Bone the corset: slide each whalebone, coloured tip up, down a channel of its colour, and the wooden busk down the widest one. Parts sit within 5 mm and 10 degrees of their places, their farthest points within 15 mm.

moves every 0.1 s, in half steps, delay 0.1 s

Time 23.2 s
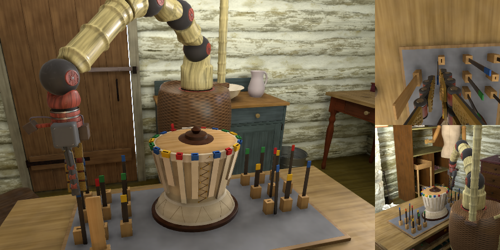C518 R430587393501600496478504597006e469466479

hold
hold
hold
R501494504
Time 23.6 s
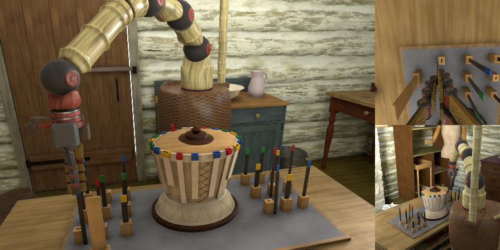C518 R430587393501600496478504597001e469466479

R501484504
R501468504
R501452504
R501440506
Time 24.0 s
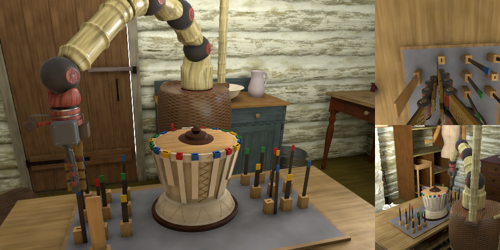C518 R430585393501600496478504597001e470464479

R501428506
R503410505502502500500
R508396501504502499500
R514388498506504499500
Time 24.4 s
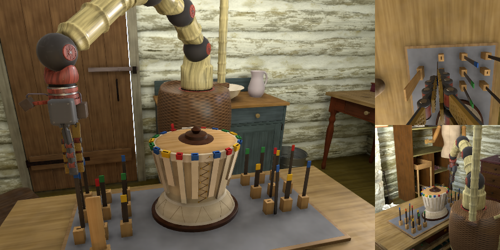C518 R430568394500600496479504598001e472454483

R518386499506504499500
R523384498506504501500
R533388500506506499500
R550396505508506499500
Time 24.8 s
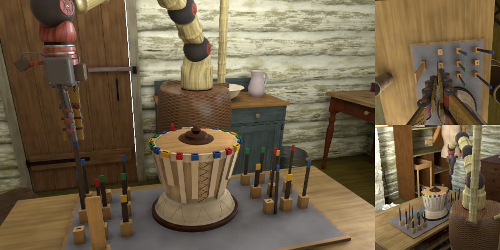C518 R433548393500600500481500598001e475448485

R568410508508506499500
R587428513508506499500
R599442515508506499500
R604450518508506499500
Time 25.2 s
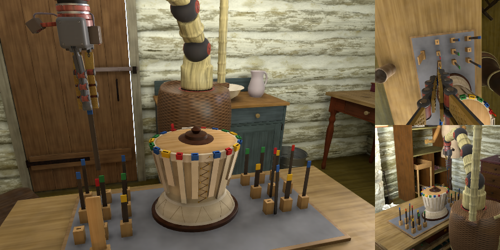C518 R446530394500600505485495599001e483440488

R604452518506506499500
R604454518506504499500
R606456519506504499500
R608464519508506499500
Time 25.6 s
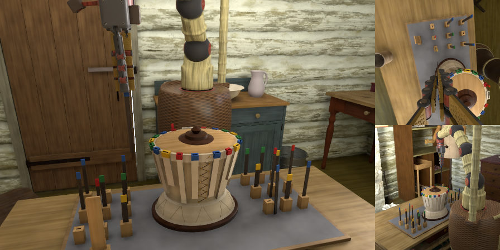C518 R468520396500600509489491599001e493432491

R611472517506506499500
R612484520506506499500
R606492519506504501500
R592504520506504501500
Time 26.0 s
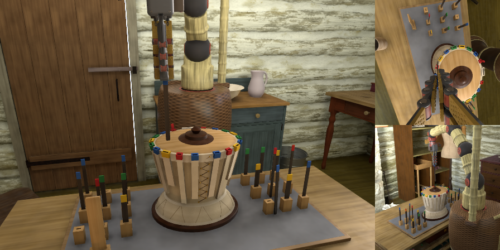C518 R491515399501599514493486599001e503428493

R568516518504504499500
R536524514
R510524510
R501512506
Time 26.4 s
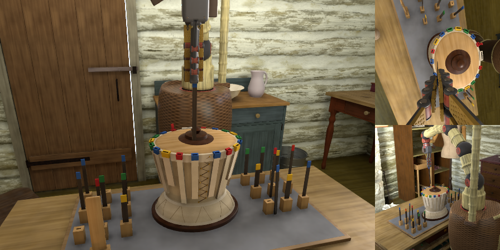C518 R505518402500599517496483598001e510428494

hold
hold
hold
hold
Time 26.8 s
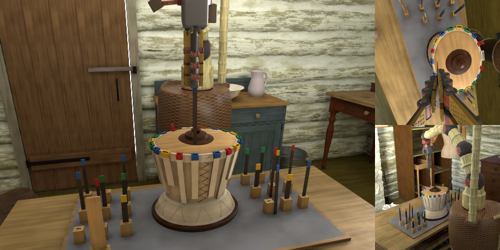C518 R505520403501599517496483598001e510428494

hold
R500498500
R500500498
R501504496
